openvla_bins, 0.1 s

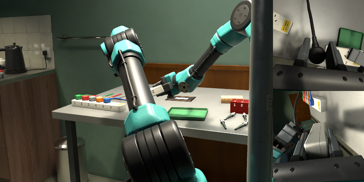R 99 -7 1544, -75 29 60, 41 91 7, 35. L -30 -60 1583, 41 64 65, 91 -22 -35, 35. Camera 448, -4 -98 -21

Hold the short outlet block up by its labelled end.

143 127 124 128 118 130 1 128 132 129 132 132 138 68
